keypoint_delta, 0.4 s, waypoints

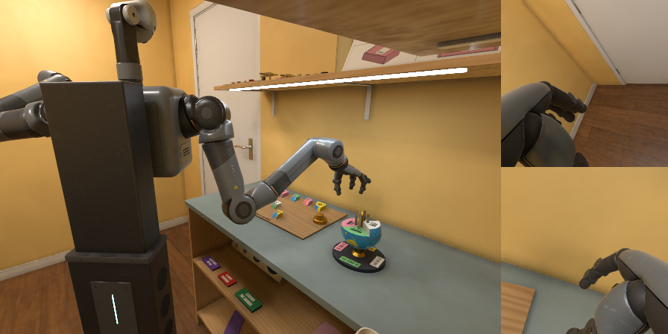R 354 327 893, 3 98 20, 93 -11 36, 83, tips 17 22 123, 28 90 125, 6 153 101, -17 96 121. L -756 98 1134, 1 100 0, -6 0 -100, 96, tips 17 13 122, 29 -106 123, 6 -107 125, -18 -107 121. Base. Camera 495, 0 25 97, 100 1 0

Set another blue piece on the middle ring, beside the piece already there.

R509541565516498442424502537t500501500i500500500m500500500r500500500 L500500500 B500500500
